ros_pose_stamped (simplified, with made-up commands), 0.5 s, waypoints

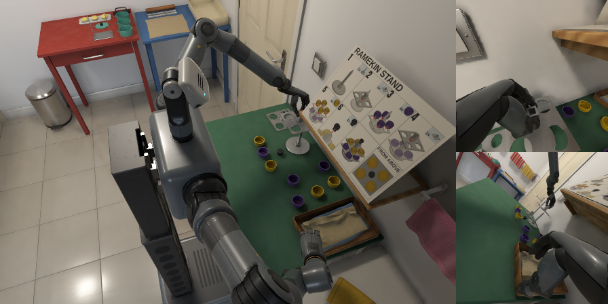R 377 -293 125, 21 17 -96, 39 89 25, 58, tips 17 10 124, 27 84 125, 6 84 124, -16 84 121. L 610 251 223, 0 -50 -87, -100 -2 1, 17, tips 17 -33 123, 25 -65 124, 6 -66 124, -14 -62 121. Base. Camera 5 -607 1148, 18 62 -77, 95 -30 -1
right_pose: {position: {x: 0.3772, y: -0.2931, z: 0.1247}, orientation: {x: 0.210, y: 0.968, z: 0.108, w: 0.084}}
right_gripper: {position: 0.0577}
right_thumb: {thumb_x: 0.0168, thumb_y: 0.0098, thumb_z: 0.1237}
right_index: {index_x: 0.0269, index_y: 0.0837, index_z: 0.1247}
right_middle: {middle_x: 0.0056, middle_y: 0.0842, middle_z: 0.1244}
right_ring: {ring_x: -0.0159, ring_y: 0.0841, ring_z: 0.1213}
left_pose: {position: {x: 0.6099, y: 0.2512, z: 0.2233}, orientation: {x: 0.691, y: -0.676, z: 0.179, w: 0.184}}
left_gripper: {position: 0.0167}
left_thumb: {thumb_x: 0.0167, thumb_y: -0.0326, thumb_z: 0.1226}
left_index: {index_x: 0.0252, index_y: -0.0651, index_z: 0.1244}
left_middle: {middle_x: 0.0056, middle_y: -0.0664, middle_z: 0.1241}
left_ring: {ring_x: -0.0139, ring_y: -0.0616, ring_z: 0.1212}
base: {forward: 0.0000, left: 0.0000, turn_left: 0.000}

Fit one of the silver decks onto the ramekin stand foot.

right_pose: {position: {x: 0.3770, y: -0.2931, z: 0.1247}, orientation: {x: 0.210, y: 0.968, z: 0.109, w: 0.084}}
right_gripper: {position: 0.0580}
right_thumb: {thumb_x: 0.0168, thumb_y: 0.0095, thumb_z: 0.1237}
right_index: {index_x: 0.0266, index_y: 0.0839, index_z: 0.1247}
right_middle: {middle_x: 0.0056, middle_y: 0.0844, middle_z: 0.1244}
right_ring: {ring_x: -0.0156, ring_y: 0.0843, ring_z: 0.1213}
left_pose: {position: {x: 0.6226, y: 0.2364, z: 0.2237}, orientation: {x: 0.692, y: -0.675, z: 0.180, w: 0.182}}
left_gripper: {position: 0.0020}
left_thumb: {thumb_x: 0.0203, thumb_y: -0.0520, thumb_z: 0.1159}
left_index: {index_x: 0.0242, index_y: -0.0508, index_z: 0.1199}
left_middle: {middle_x: 0.0056, middle_y: -0.0607, middle_z: 0.1216}
left_ring: {ring_x: -0.0142, ring_y: -0.0620, ring_z: 0.1213}
